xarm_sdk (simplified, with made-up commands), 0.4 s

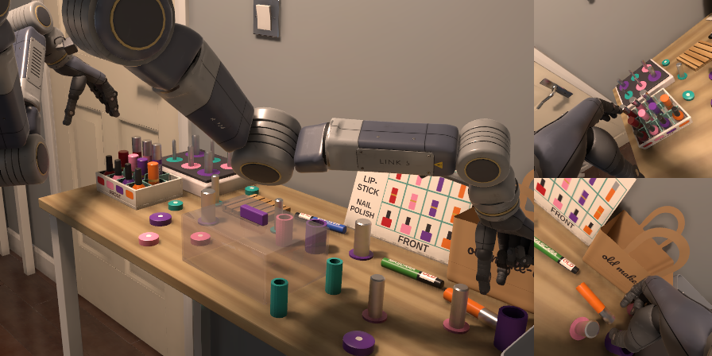R 520 -506 80, -11 -6 -99, 99 -3 -11, 23, tips 15 19 125, 15 72 125, 6 43 74, -10 41 66, -21 39 59. L 382 378 192, 0 0 -100, -100 0 0, 96, tips 15 12 123, 21 -106 124, 4 -106 125, -13 -107 122, -28 -104 102. Base. Camera -339 -859 539, 68 66 -33, 70 -71 2
right.set_servo_cartesian([519.8, -505.7, 79.9, -173.8, 3.8, 88.9])
right.set_gripper_position(206)
right.move_thumb(14.7, 19.4, 124.5)
right.move_index(15.3, 72.0, 125.3)
right.move_middle(6.0, 43.2, 74.4)
right.move_ring(-9.8, 40.6, 65.7)
right.move_little(-21.1, 38.6, 59.0)
left.set_servo_cartesian([382.2, 377.5, 191.9, 179.9, 0.1, -90.0])
left.set_gripper_position(850)
left.move_thumb(15.0, 12.0, 123.1)
left.move_index(21.1, -105.7, 124.2)
left.move_middle(4.0, -106.2, 125.3)
left.move_ring(-12.6, -106.9, 121.5)
left.move_little(-28.1, -104.4, 102.2)
base.move(0.0, 0.0, 0.0)

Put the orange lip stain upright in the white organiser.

right.set_servo_cartesian([521.7, -509.8, 78.3, -176.2, 5.7, 84.0])
right.set_gripper_position(150)
right.move_thumb(15.3, 25.7, 124.1)
right.move_index(15.3, 66.7, 124.7)
right.move_middle(6.0, 43.3, 73.5)
right.move_ring(-9.8, 40.6, 65.8)
right.move_little(-20.5, 38.8, 58.3)
left.set_servo_cartesian([382.1, 377.7, 192.1, 179.9, 0.0, -90.0])
